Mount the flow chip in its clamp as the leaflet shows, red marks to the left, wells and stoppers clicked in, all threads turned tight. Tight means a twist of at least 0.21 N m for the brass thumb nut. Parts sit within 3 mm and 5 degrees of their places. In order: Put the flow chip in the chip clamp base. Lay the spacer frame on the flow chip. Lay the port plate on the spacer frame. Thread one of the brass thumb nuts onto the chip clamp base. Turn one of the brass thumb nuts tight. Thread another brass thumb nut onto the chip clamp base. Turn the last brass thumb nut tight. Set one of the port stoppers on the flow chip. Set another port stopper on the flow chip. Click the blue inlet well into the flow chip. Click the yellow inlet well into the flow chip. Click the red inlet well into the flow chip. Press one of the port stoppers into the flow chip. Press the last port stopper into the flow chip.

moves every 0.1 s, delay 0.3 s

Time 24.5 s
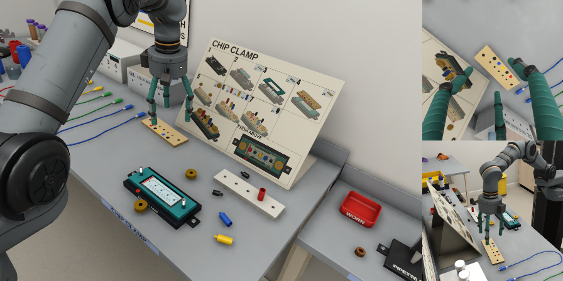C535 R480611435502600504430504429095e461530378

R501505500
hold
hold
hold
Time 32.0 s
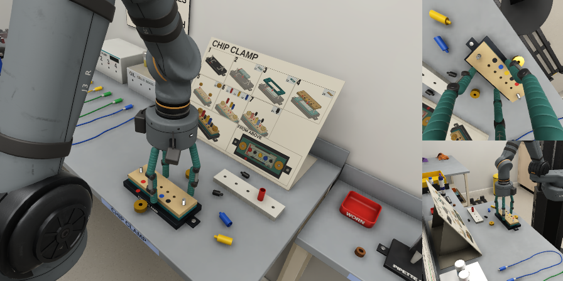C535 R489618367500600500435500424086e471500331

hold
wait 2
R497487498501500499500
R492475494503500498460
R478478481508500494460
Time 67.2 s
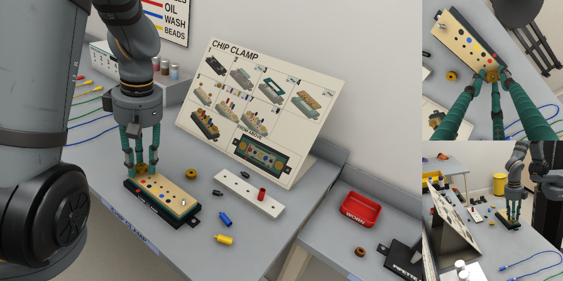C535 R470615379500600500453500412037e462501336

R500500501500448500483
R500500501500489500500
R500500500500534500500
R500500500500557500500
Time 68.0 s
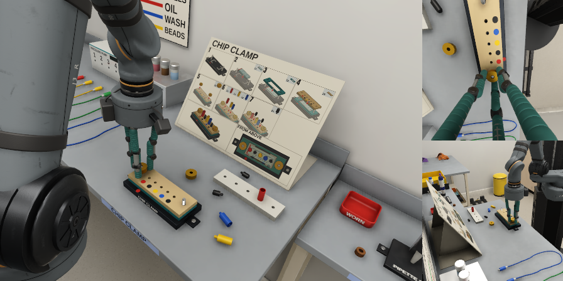C535 R470615379500600500469500405028e462501336

R501500499499561500500
R501500499499560500500
R501500499499560500500
R501500499499560500500
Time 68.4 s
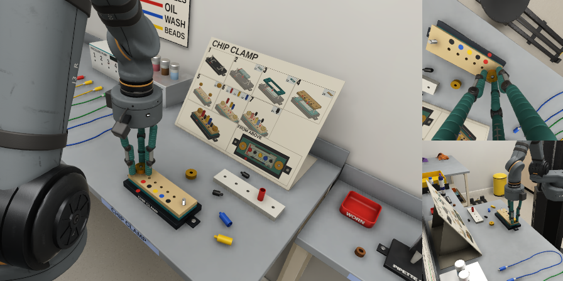C535 R470615379500600500403500475027e462501336

R500500499499560500500
R500500499499560500500
R500500499499561500500e500500501
R500500499499561500500
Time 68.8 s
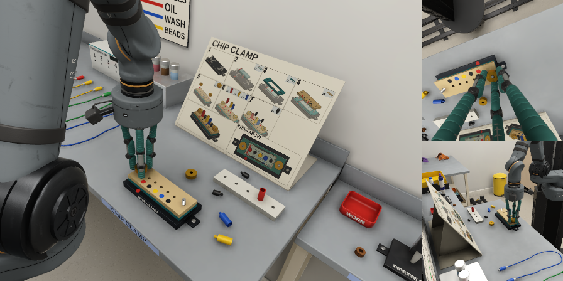C535 R470615379500600500414500550027e461500337

R500500499500560500500
R500500500499561500500
R500500500499560500500
R500500500500560500500
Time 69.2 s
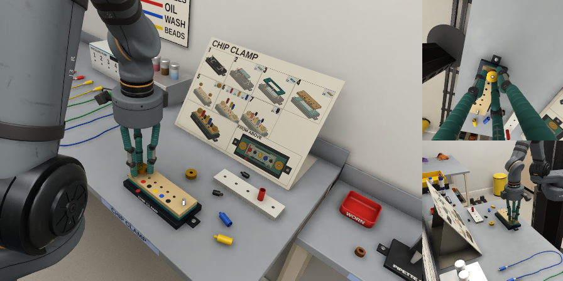C535 R470615379500600500497500600027e460499337

R500500500500560499500
R500500500500561499500e498499502
R500500501500562500500
R501500501500562500490
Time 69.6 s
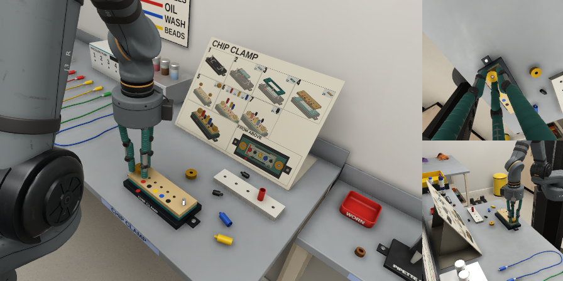C535 R470615379500600500568500573027e459499339

R501500501499558500500
R501500500499539500500
hold
hold
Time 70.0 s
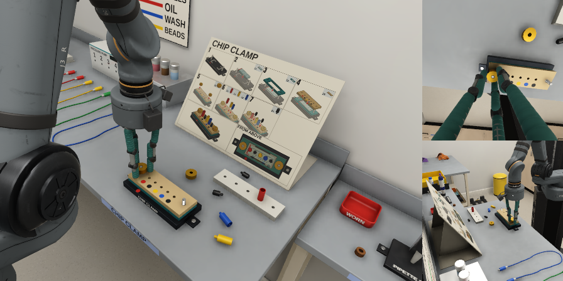C535 R470615380500600500600500491028e457498340

R500500500500503500500
hold
R500500500
hold
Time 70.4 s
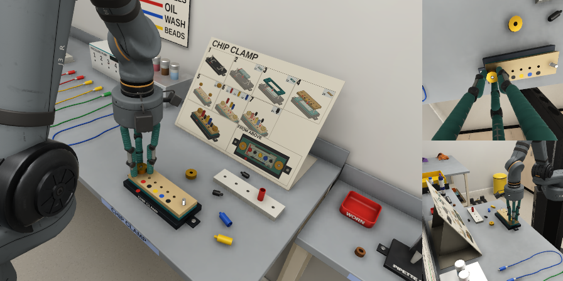C535 R470615379500600500599500483027e457498340

hold
R500500500500476500510
R500500500500451500500
R500500500500442500500
R500500500500441500500e506503495
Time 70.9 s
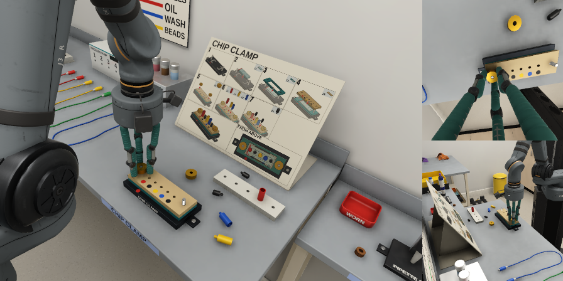C535 R470615379500600500600500495029e457498340

R500500500500441501500
R500500499500441501500
R500500500500441501500
R500500500500450500483
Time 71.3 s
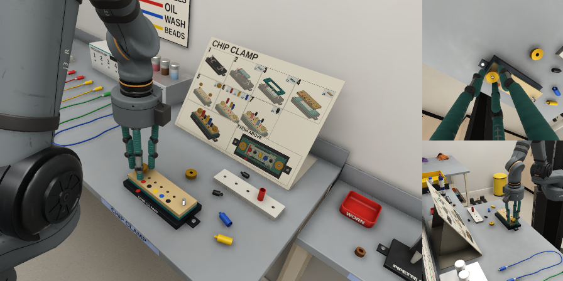C535 R470615379500600500568500573037e459499339

R500500500500491500500
R500500500500533500500
R500500500500555500500
R500500500501560500500
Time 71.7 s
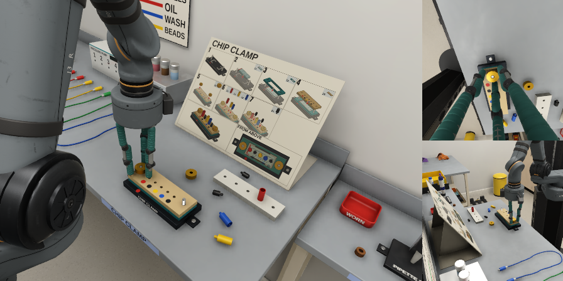C535 R470615379500600500524500597028e460499338

R501500500500560500500
R501500499499559500500e498500502
R500500500499559499500
R500500501500558499490
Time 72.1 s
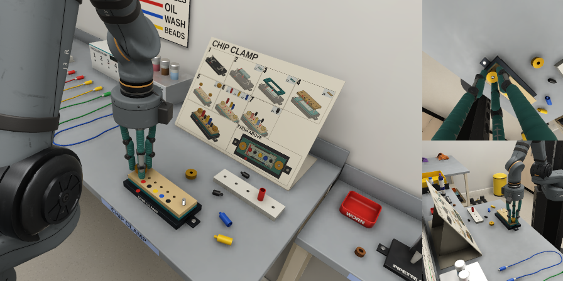C535 R470615379499600500589501545028e458498339

R501500501500538500500
R502500500500518500500
hold
hold
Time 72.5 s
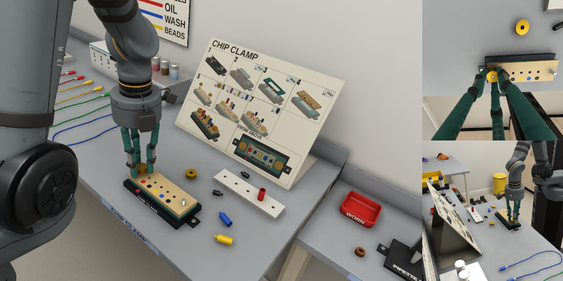C535 R470615379500600500599500485027e457498340

hold
hold
R500500499500501500515
hold
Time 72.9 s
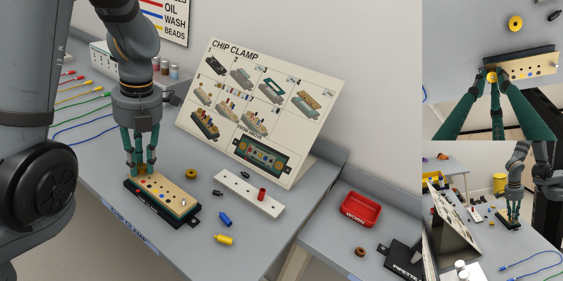C535 R470615379500600500598500483027e457498340

hold
hold
hold
hold
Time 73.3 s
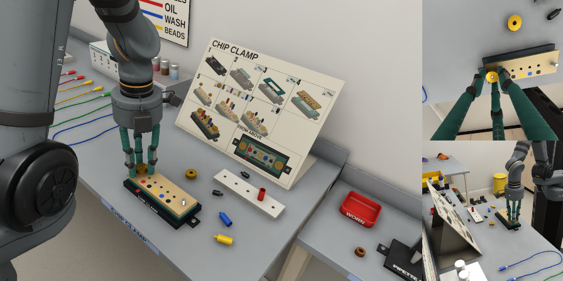C535 R470615379500600500598500482042e457498340

R500497501
R500492500
R500489500
R500490500
R500493500
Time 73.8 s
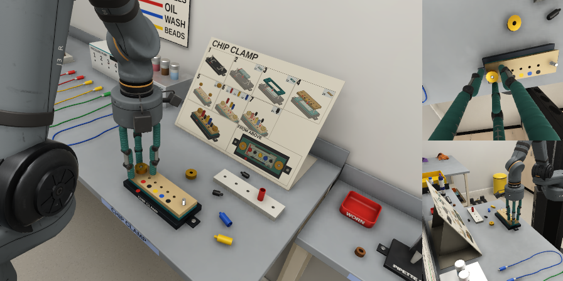C535 R470614379500600500598500482042e456497339

R500496500
hold
hold
hold
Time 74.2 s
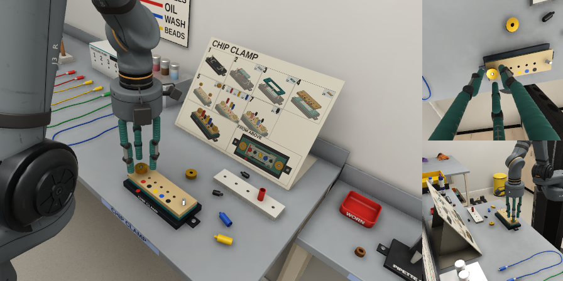C535 R470610379500600500598500482042e456496337

R509494502505481495504
R520489504511462490500e503493470
R533490506512455486500e510495469
R544495510510455485500
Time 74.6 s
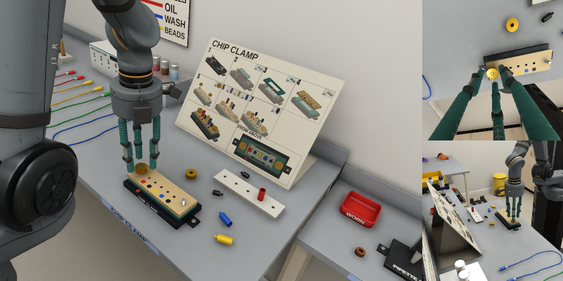C535 R472609380505600506600495501045e455496335

R544502513501458491500
R540506513491461497500
R534510512486460500500
R528515510484457503500
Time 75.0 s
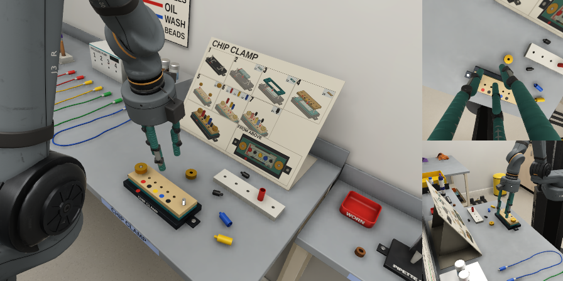C535 R488607383513597520581478554046e462496327

R518517507487463504500
R508517504492476504500
R501511501497488502500
hold
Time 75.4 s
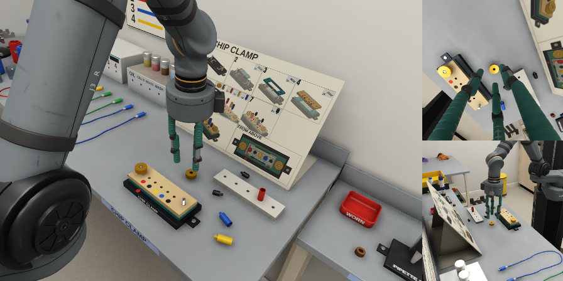C535 R500613386502600503538497592046e475506341

hold
hold
hold
R500503501
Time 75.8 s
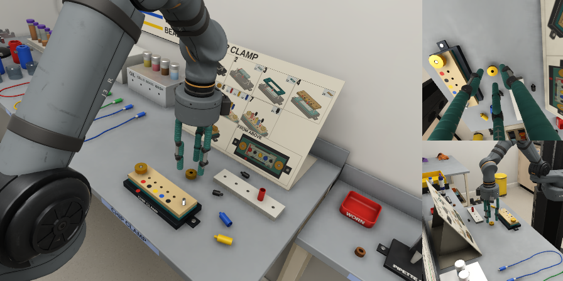C535 R500616387500600500528500596046e477508344

R500507501
R500513501
R500517501
R500514500
R500508500
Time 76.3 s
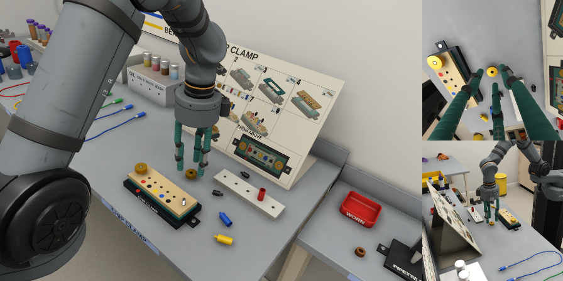C535 R500619387500600500528500596046e477510345

R500503500
hold
hold
R500499500500500500475
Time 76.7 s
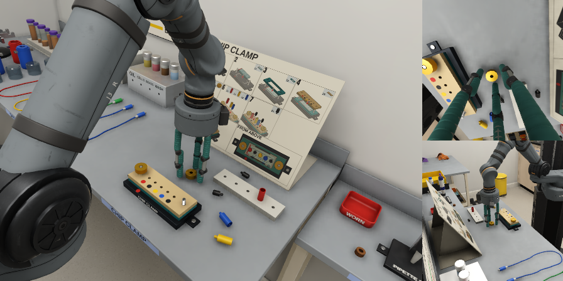C535 R500623387500600500528500596046e478511347

hold
R500500500
hold
hold
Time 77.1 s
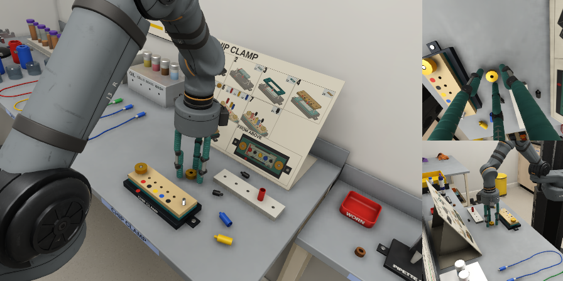C535 R500623387500600500528500596042e478511347

hold
hold
R500500500500500500493
hold
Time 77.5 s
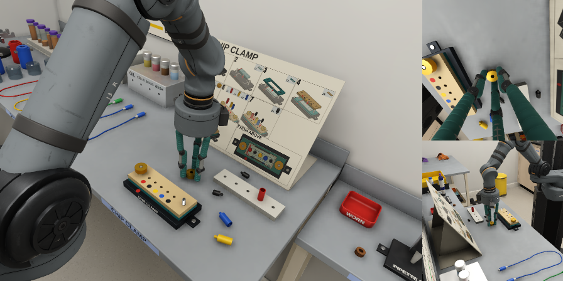C535 R500623387500600500528500596028e478511347

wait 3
R500492499503486496500
R499484498506470492500e489484476
R498480495507459489500
R499480492507453487500
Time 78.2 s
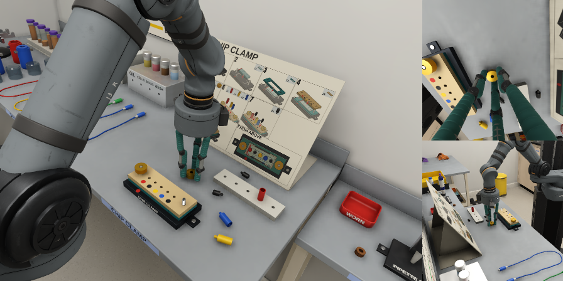C535 R500623387500600500526500597027e477510345

R500482490505452484500
R499483489503452481500
R499485487500453480500
R499487485497454480500
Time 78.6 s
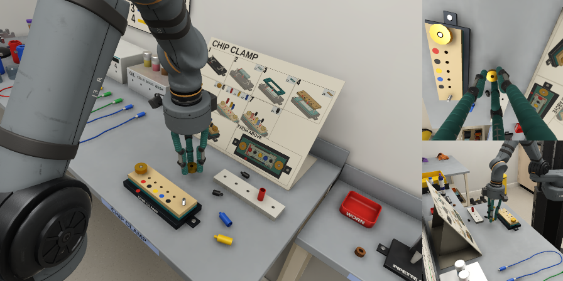C535 R500615385514598516463491592027e471501331

R499488484493454482500
R498490483489455485500
R498492482486455485500
R499493482486455485500
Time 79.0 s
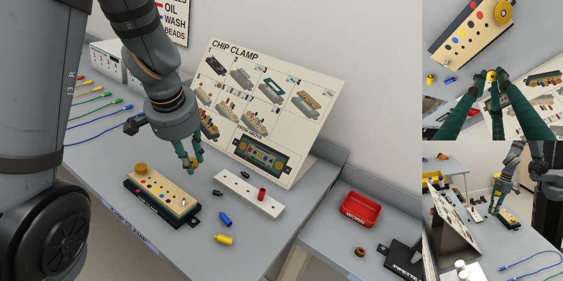C535 R499607378527591530408515536027e466496318

R499495482486455486500
R499496481485455488500
R499497484485461492500
R498498488486468497500
